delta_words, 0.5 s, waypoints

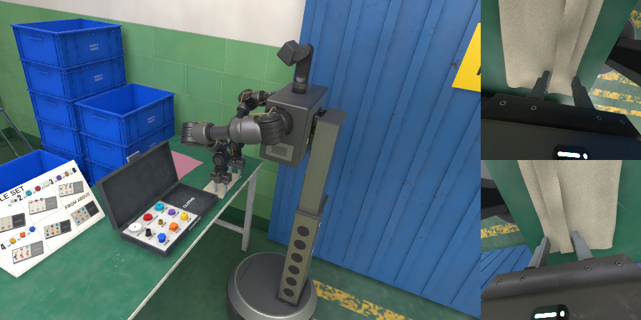R 49 1030 1610, 3 100 -1, -91 3 41, 44. L -27 1030 1439, 3 100 -1, 91 -3 -41, 44. Base. Camera 1845, 4 50 87, 100 -8 0

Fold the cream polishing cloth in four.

R left 8 away 3 tipaway 0 open 12 L left 8 down 1 away 4 tipaway 0 open 12 B500500500
